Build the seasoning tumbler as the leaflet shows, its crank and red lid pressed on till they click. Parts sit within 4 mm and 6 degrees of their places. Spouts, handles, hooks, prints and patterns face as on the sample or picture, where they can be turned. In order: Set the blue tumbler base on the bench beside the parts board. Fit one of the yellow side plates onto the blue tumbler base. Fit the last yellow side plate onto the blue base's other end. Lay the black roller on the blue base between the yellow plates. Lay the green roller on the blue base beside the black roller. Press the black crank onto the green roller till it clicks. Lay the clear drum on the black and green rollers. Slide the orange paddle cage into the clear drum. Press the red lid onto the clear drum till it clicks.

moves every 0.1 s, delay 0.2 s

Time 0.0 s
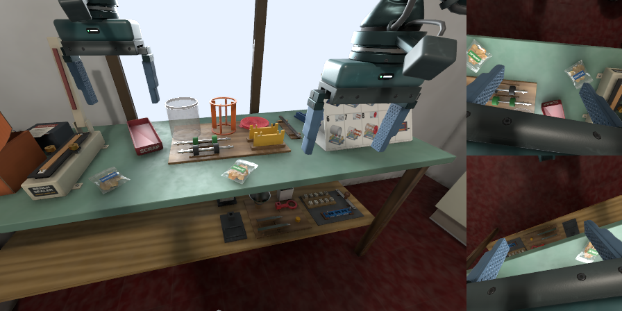C534 R546543316499600500400499494110e608501276 L447530342500600500400500494110e412491277 E496534

hold
E493509
E477530
E460551
E454559
E465545
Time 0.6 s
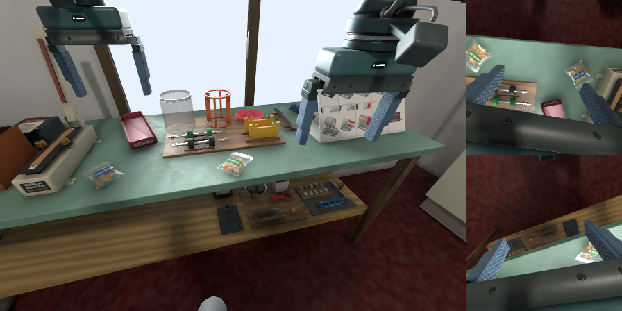C537 R542542318499600500401499489110e606500282 L442529339500600500401500489110e409490274 E493537

hold
hold
hold
hold
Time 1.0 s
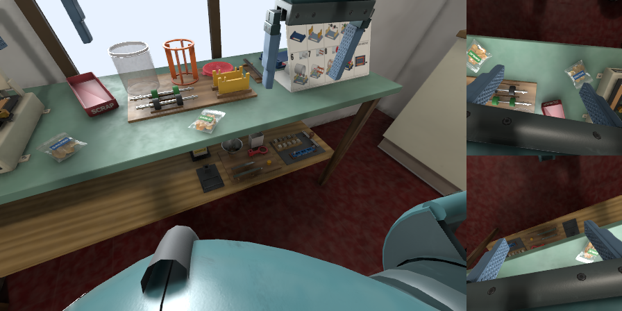C548 R528538325499600500403499475110e597496298 L427525332500600500403500475110e404486262 E485548

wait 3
R500498500 L500498500
R500494500e500494500 L500494500e500494500
R500488500e500488500 L500488500e500488500
R500484500e500483500 L500484500e499482500
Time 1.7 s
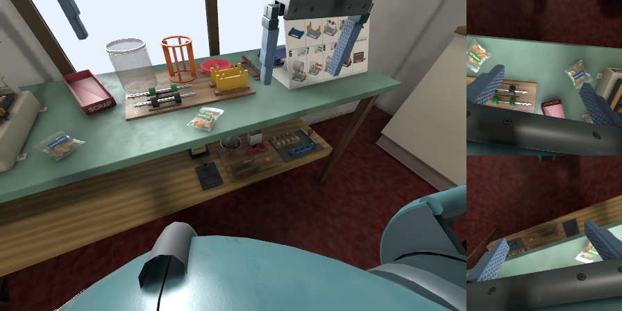C548 R528537325499600500403499474110e597496298 L426525331500600500403500475110e404486261 E485548

R500480500e500480500 L500480500e500480500
R500476500e500478500 L500476500e501478500
R500473500e499477500 L500473500e502478501
R500475500e499477500 L500475500e501478500
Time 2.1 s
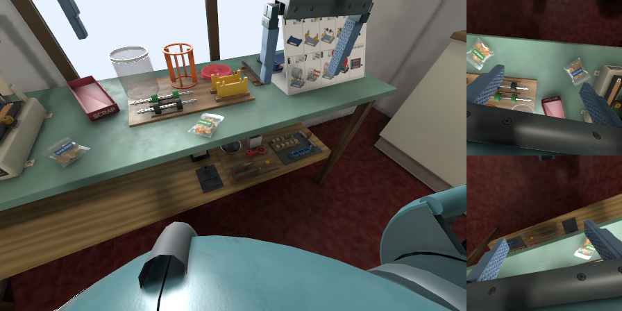C548 R528537325499600500403499474110e597497298 L426524331500600500403500475110e404487261 E485548

R500478500e500478500 L500478500e500478500
R500479500e500478500 L500479500e500478500
R500479500e500478500 L500479500e500478500
R500478500e500478500 L500478500e500478500
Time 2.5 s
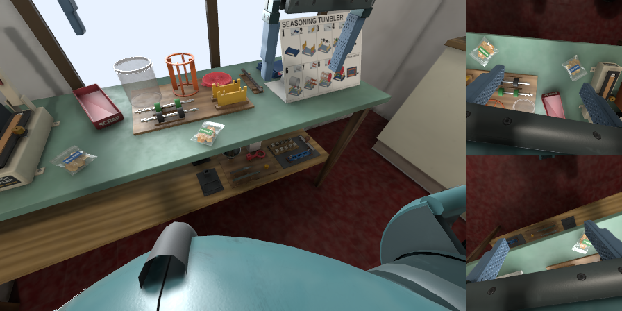C548 R528536325499600500403499474110e597497298 L426523331500600500403500475110e404487262 E485548

R500478500e500478500 L500478500e500478500
R500479500e500479500 L500479500e500479500
R500480500e500480500 L500480500e500480500
R500481500e500480500 L500481500e500480500
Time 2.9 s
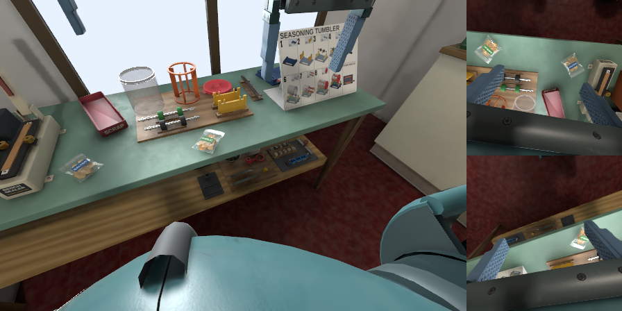C548 R528536325499600500403499474110e597497298 L426523331500600500403500475110e404487262 E485548

R500479500e500479500 L500479500e500479500
R500480500e500479500 L500480500e500479500
R500479500e500479500 L500479500e500479500
R500479500e500479500 L500479500e500479500
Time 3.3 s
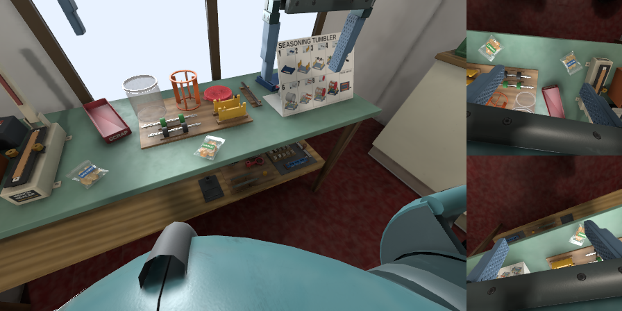C548 R528536325499600500403499474110e597497298 L426523331500600500403500475110e404487262 E485548

R500478500e500479500 L500478500e500479500
R500479500e500479500 L500479500e500479500
R500479500e500479500 L500479500e500479500
R500481500e500480501 L500480500e500479500
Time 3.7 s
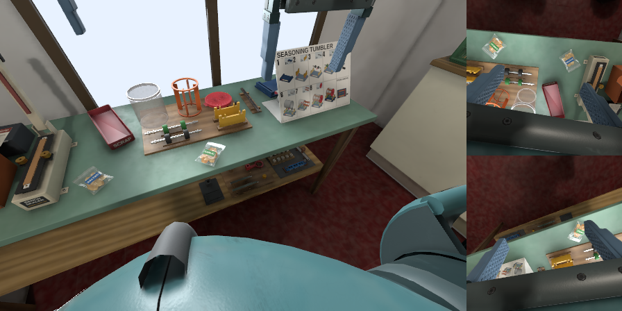C548 R528536325499600500403499474110e597495298 L426523331500600500403500475110e404486262 E485548

R500480500e500479501 L500480500e500479500
R500479500e500479500 L500479500e500479500
R500479500e500479500 L500480500e500480500
R500482500e500480500 L500482500e499481500
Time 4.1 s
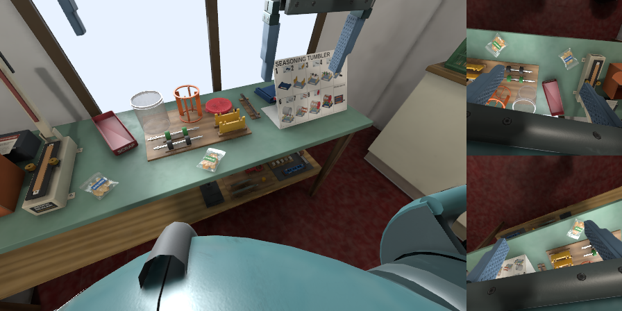C548 R528536325499600500403499474110e597496298 L426523331500600500403500475110e404486262 E485548

R500487500e501481501 L500487500e498481500
R500492500e501488501 L500492500e498487500
L500496500
R500499500
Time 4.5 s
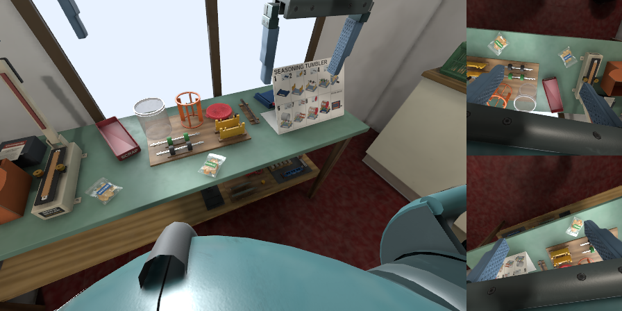C548 R528538325499600500403499474110e597497298 L426525331500600500403500475110e404487261 E485548

hold
hold
hold
L500500500
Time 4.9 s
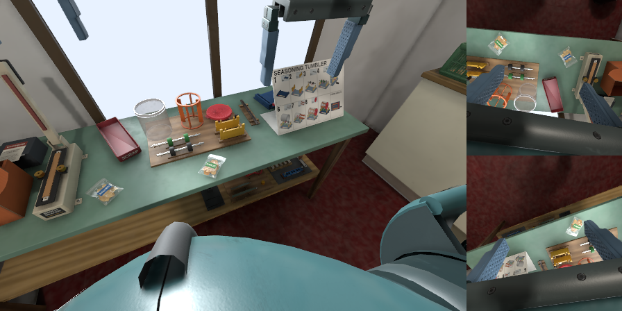C548 R528538325499600500403499474110e597496298 L426525331500600500403500475110e404486261 E485548

B500499501
B500497503
B500495505
B500493507
B500490509
B500488511
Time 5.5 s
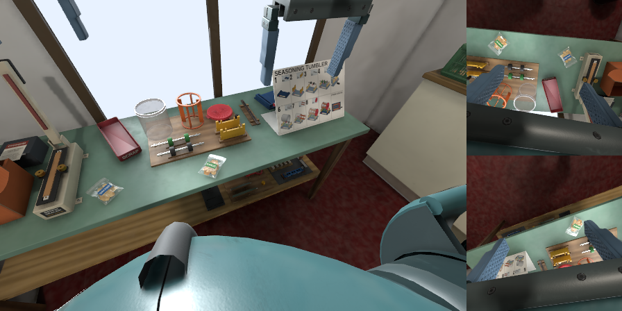C548 R528538325499600500403499474110e597496299 L426525331500600500403500475110e404486261 E485548

B500486513
B500484515
B500482517
B500480519
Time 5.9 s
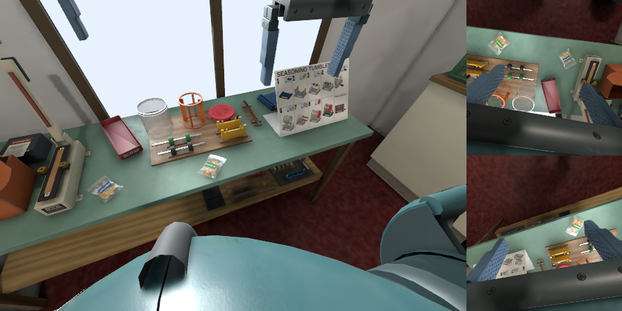C548 R528538325499600500403499474110e597496298 L426525331500600500403500475110e404486261 E485548

B500478520
B500476522
B501475524
B501473526
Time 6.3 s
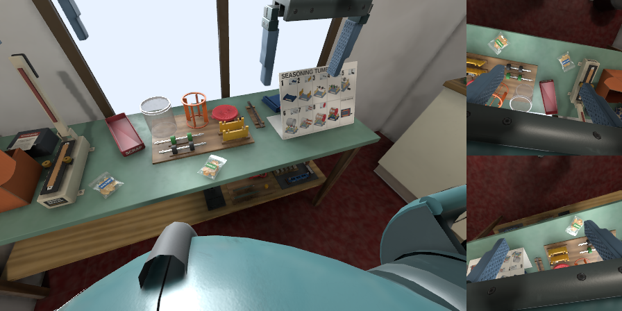C548 R528538325499600500403499474110e597496298 L426525331500600500403500475110e404486261 E485548

B501471527
B500470529
B500468530
B500467531
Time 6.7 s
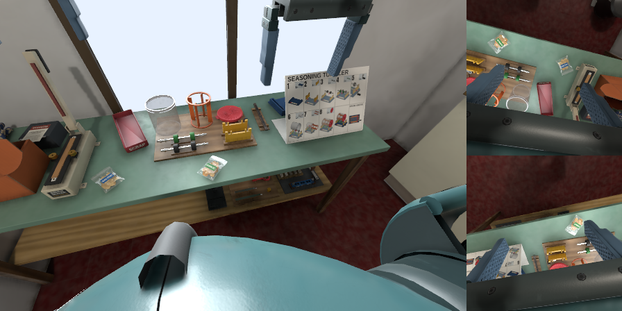C548 R528538325499600500403499474110e597496298 L426525331500600500403500475110e404486261 E485548

B501465532
B501465534
B501463535
B501462536
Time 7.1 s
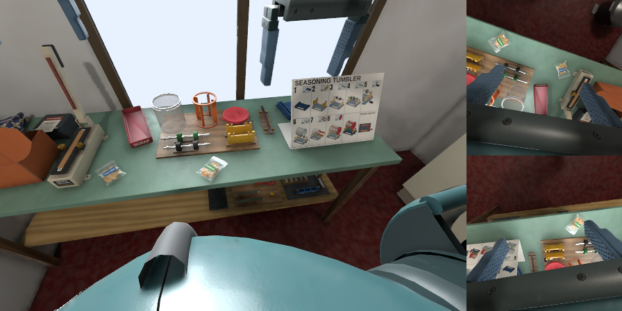C548 R528538325499600500403499474110e597496298 L426525331500600500403500475110e404486262 E485548

B501461536
B501461537
B501460538
B501459539
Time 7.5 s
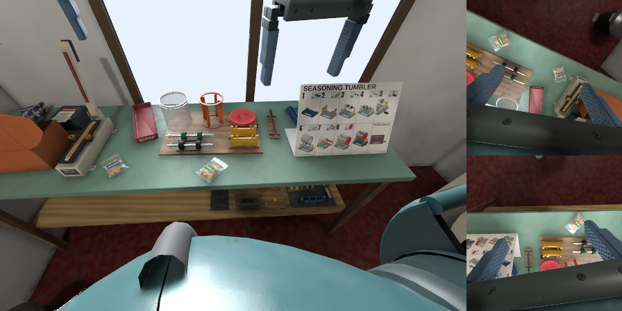C548 R528538325499600500403499474110e597496298 L426525331500600500403500475110e404486262 E485548

B501459539
B501458539
B501458539
B501458539
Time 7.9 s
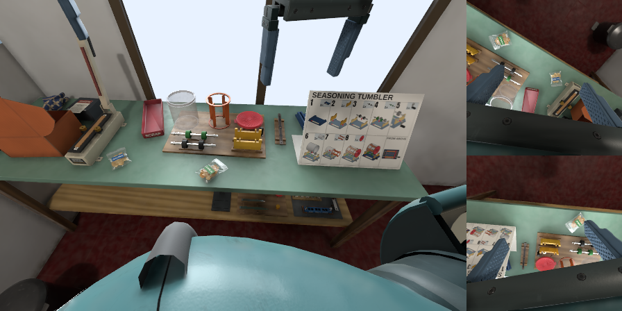C548 R528538325499600500403499474110e597496298 L426525331500600500403500475110e404486261 E485548

B501458540
B501458540
B502458539
B502459539
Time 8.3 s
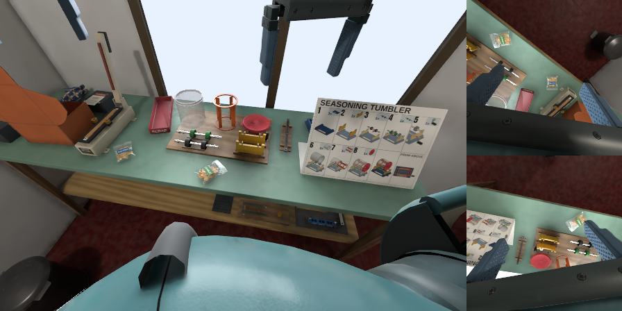C548 R528538325499600500403499474110e597496298 L426525331500600500403500475110e404486261 E485548

B501459539
B501460538
B501461537
B501461536
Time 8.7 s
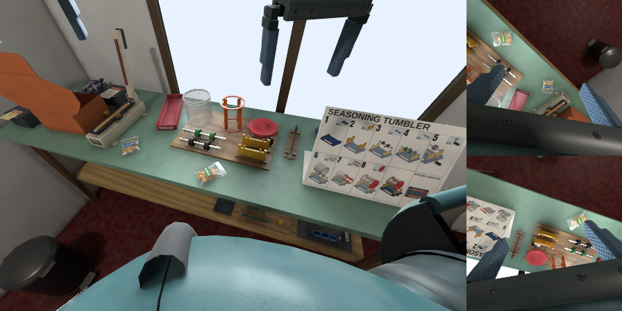C548 R528538325499600500403499474110e597496298 L426525331500600500403500475110e404486261 E485548

B501462536
B501463535
B501465534
B500465532
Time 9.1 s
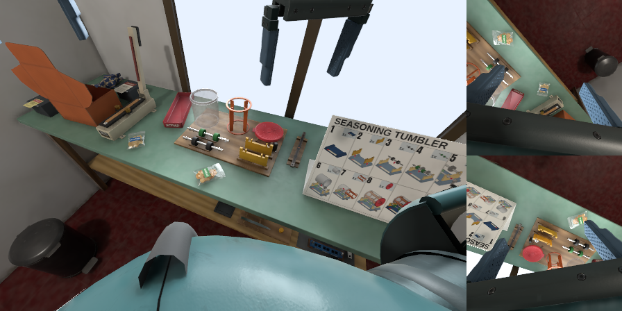C548 R528538325499600500403499474110e597496298 L426525331500600500403500475110e404486261 E485548

B500467531
B500468530
B501470529
B501471528
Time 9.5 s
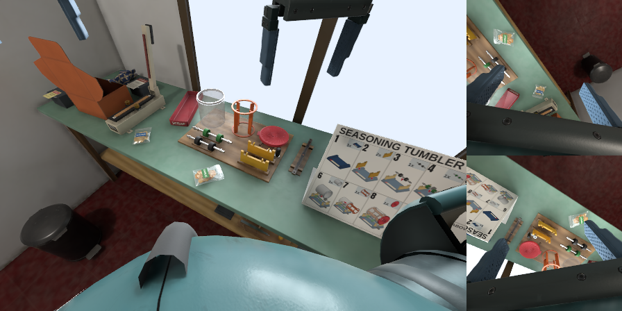C548 R528538325499600500403499474110e597496298 L426525331500600500403500475110e404486261 E485548

B501473526
B500474524
B500476522
B500478520
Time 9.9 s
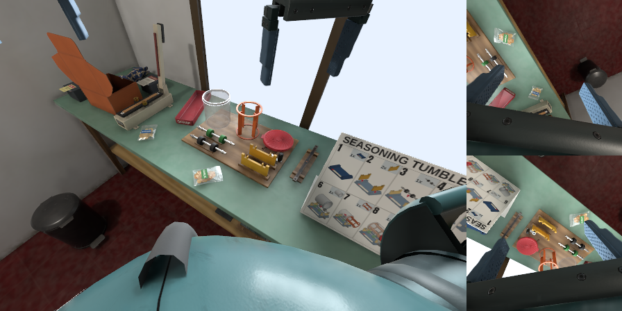C548 R528538325499600500403499474110e597496298 L426525331500600500403500475110e404486261 E485548

B500480519
B500482517
B500484515
B500486513
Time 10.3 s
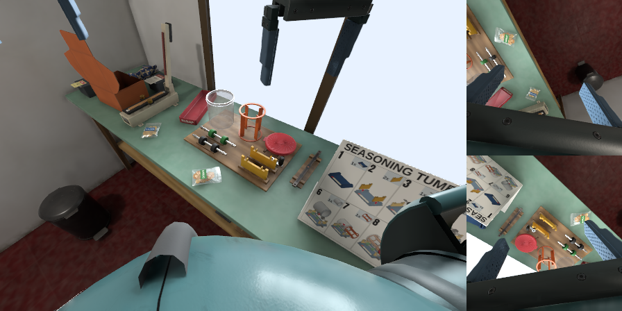C548 R528538325499600500403499474110e597496299 L426525331500600500403500475110e404486261 E485548

B500488511
B500491509
B500493507
B500495505
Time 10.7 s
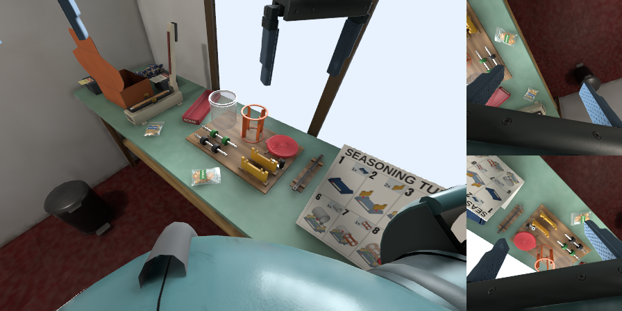C548 R528538325499600500403499474110e597496298 L426525331500600500403500475110e404486261 E485548

B500496503
hold
hold
hold
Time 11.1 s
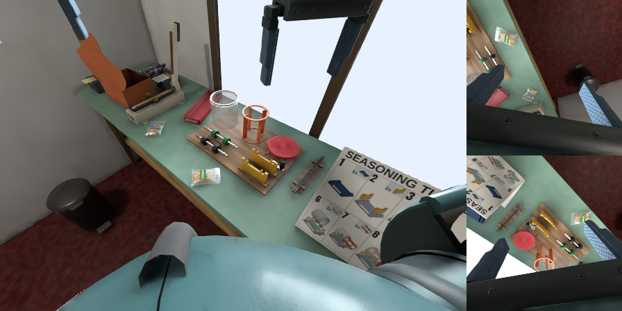C548 R528538325499600500403499474110e597496298 L426525331500600500403500475110e404486261 E485548

R505505501500504500460
R511511502500509500460
R516514502500514500460
R517514502500517500460
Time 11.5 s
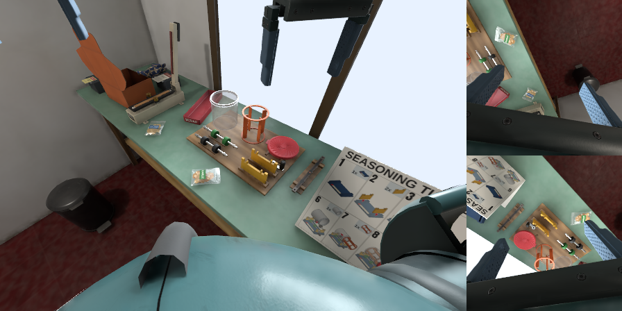C548 R529538325499600500403499476109e598497298 L426525331500600500403500475110e404486261 E485548

R518513502500519500460
R519514502500520500463
R519514503500520500500e515509491
R519514503500520500500
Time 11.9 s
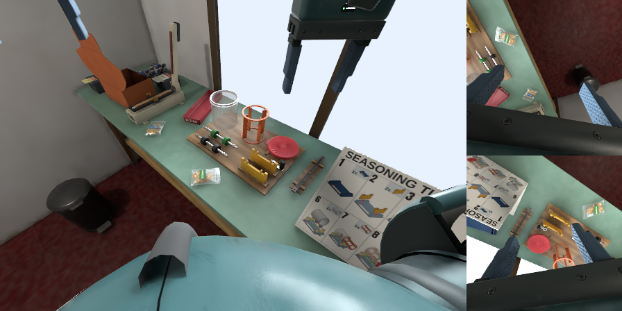C548 R536544326499600500400499499072e604501296 L426525331500600500403500475110e404486261 E485548

R519513504500520500500
R519513505500520500500
R519513506500520500500
R519513506500520500500
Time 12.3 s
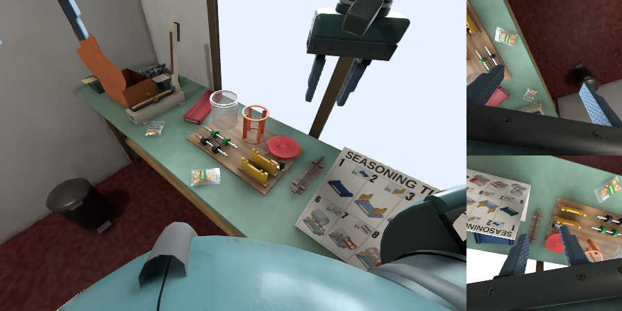C548 R544550327499600500404499529044e610506293 L426525331500600500403500475110e404486261 E485548

R518513507500520499500
R518513508500520499500
R518512509500520500500e508509493
R518512509500520500500e508511494
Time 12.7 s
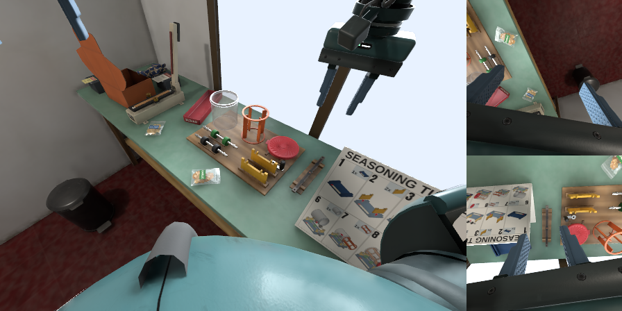C548 R552556329499600500417499555044e615512290 L426525331500600500403500475110e404486261 E485548

R517512510500519500500e508515497
R517512510500519500500
R517512511500520500500
R517512512500520500500
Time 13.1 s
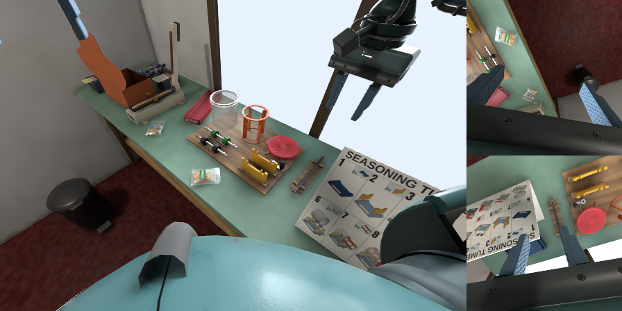C548 R559561333499600500436499577044e618517288 L426525331500600500403500475110e404486262 E485548

R516512512500520500500
R515512512500520500500
R515513512500520500500
R515513512500519500500
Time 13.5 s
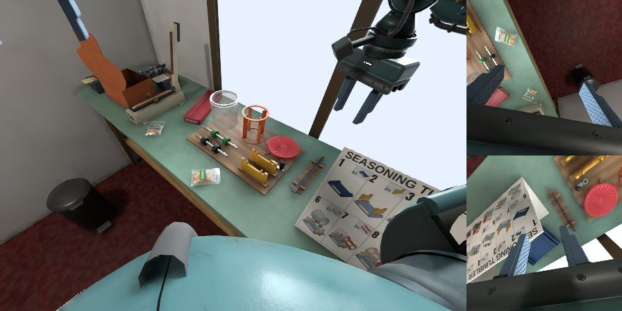C548 R566566338499600500461500592044e620521287 L426525331500600500403500475110e404486261 E485548

R515514512500519499500
R514514512500520499500
R514515512501520500500e502510500
R514515511501520500500e502512500
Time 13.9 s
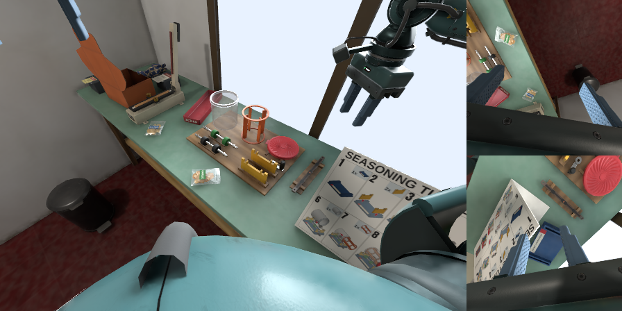C548 R573572343499600500489500599044e621524286 L426525331500600500403500475110e404486261 E485548

R514516510500520500500e501510501
R513516510500520500500
R513517510500519500500
R513518508500519500500
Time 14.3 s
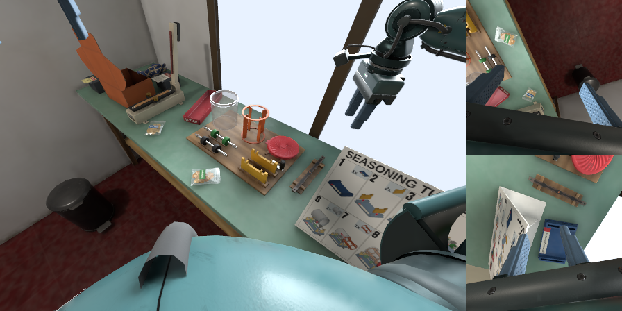C548 R579578347500600500518500598044e622528286 L426525331500600500403500475110e404486261 E485548

R513519508500520500500
R512519507500520500500
R512520506500520500500
R512520506500520500500
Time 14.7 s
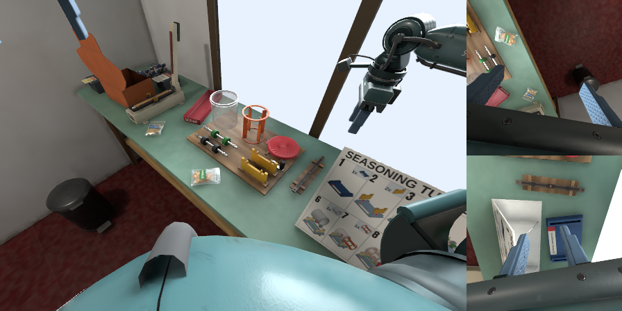C548 R584586351499600500546500589044e622530287 L426525331500600500403500475110e404486261 E485548

R512520505500520500500
R511521504500520499500
R511521503501520499500
R511521503501519500500e502510499
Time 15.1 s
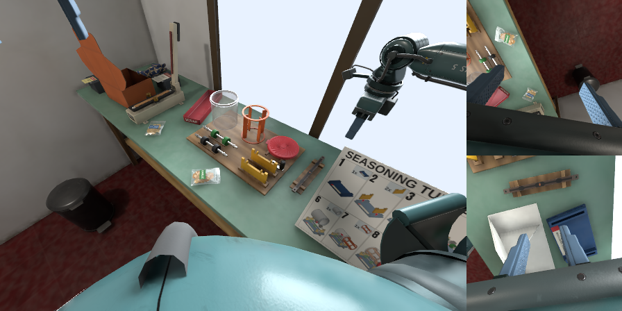C548 R589594353499600499570501572044e622532287 L426525331500600500403500475110e404486261 E485548

R511521502500519500500
R511522501500520500500
R510521501500520500500
R510522500500520500500
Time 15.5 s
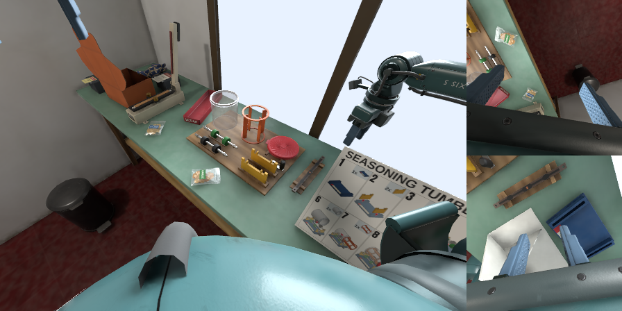C548 R594603354500600500587500549044e622535287 L426525331500600500403500475110e404486261 E485548

R510522500500520500500
R510522500500520500500
R510522499500519500500
R509522499500519500500
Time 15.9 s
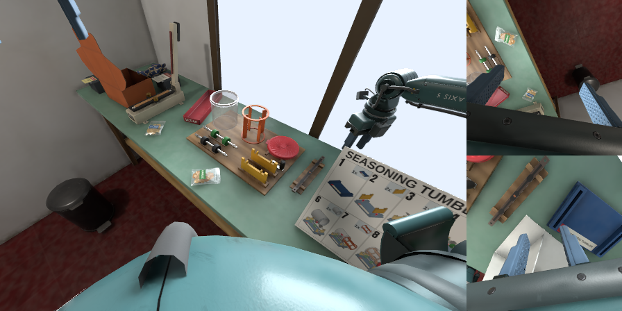C548 R599613354500600500598500521044e622537287 L426525331500600500403500475110e404486261 E485548

R509522498500520500500
R509522498500520500500
R510523497500520500500
R510522497500519500500
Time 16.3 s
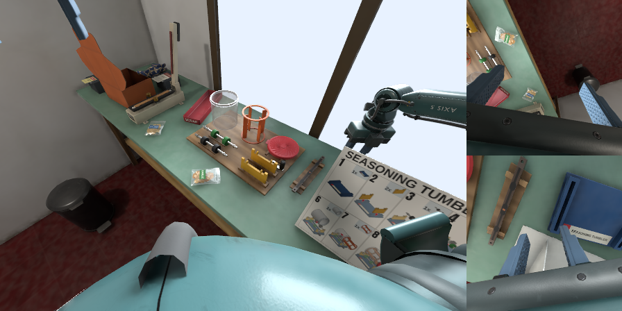C548 R603622354500600500600500493044e622538288 L426525331500600500403500475110e404486261 E485548

R509521497500519499500
R508520497501518499500
R507518497501515500500e499507500
R506515497500512500500e499507501
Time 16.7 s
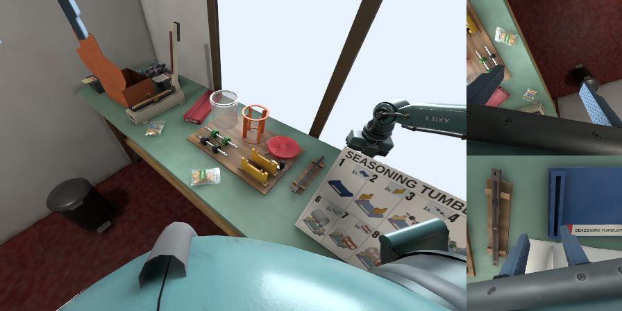C548 R607631352500600499594500465044e621540289 L426525331500600500403500475110e404486261 E485548

R503508498500508500500
hold
R500500501
hold
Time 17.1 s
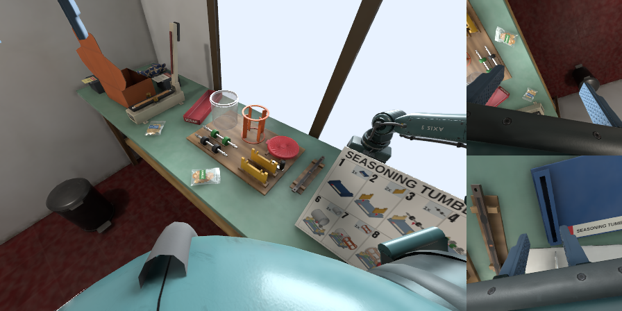C548 R609637351500600500585500448044e621542289 L426525331500600500403500475110e404486261 E485548

hold
R504511501
R508522502
R510531502
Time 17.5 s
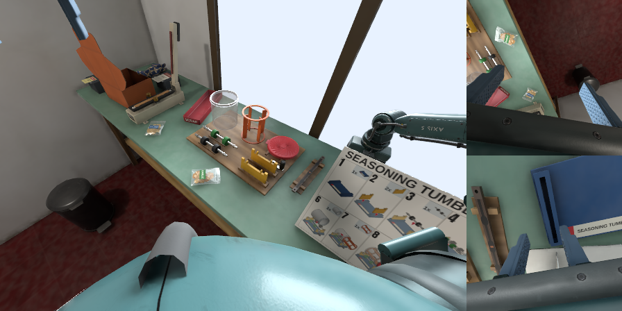C548 R609638351500600500585500448044e621542289 L426525331500600500403500475110e404486261 E485548

R509533502
R506528501
R502520500500500500500
R500511500
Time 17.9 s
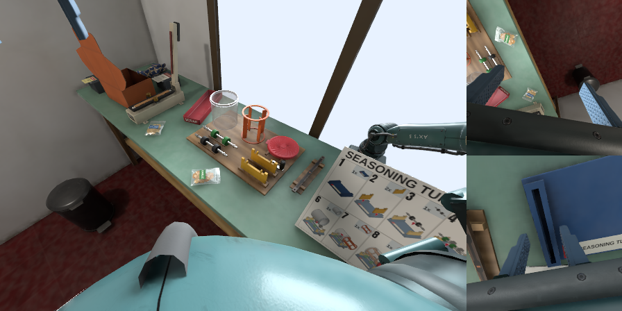C548 R613650352500600500585500448044e617546294 L426525331500600500403500475110e404486261 E485548

R500506500
hold
hold
R500500500500500500460
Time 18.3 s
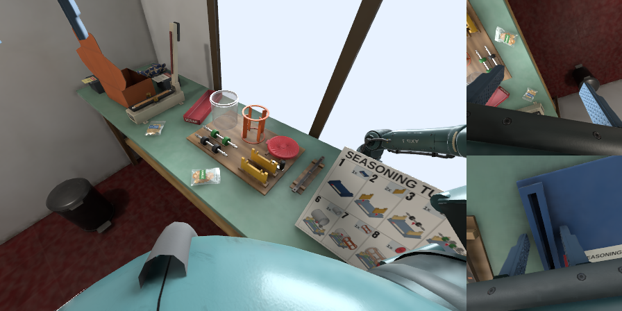C548 R614655352500600500585500448044e615549297 L426525331500600500403500475110e404486261 E485548

R500500500500500500460
R500500500500500500460
R499500500500500500465
hold
hold
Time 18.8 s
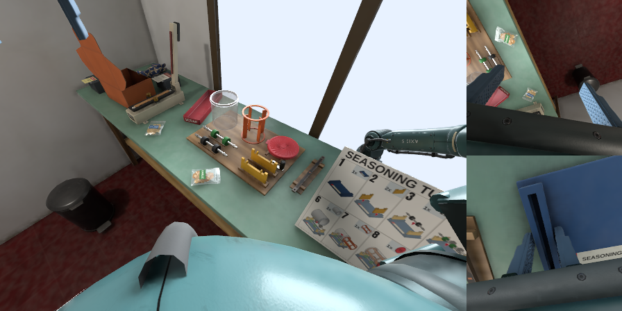C548 R614655352500600500585500448026e615549297 L426525331500600500403500475110e404486261 E485548

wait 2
R499497500501500502500
R499494500501500503500
R499490501502500504500
R499488501502500504500
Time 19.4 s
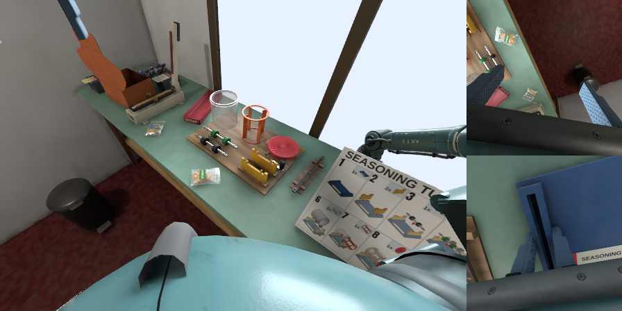C548 R614655352500600500585500448024e615549296 L426525331500600500403500475110e404486261 E485548

R499488501502500504500
R499489501502500503500
R499491501
R499490501
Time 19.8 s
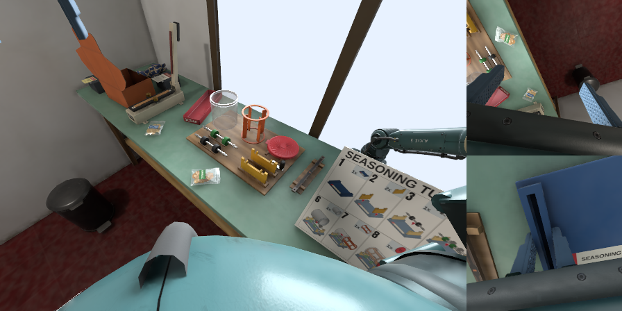C548 R614652352495600503585506448024e617548294 L426525331500600500403500475110e404486261 E485548

hold
hold
R500491500
R500486500
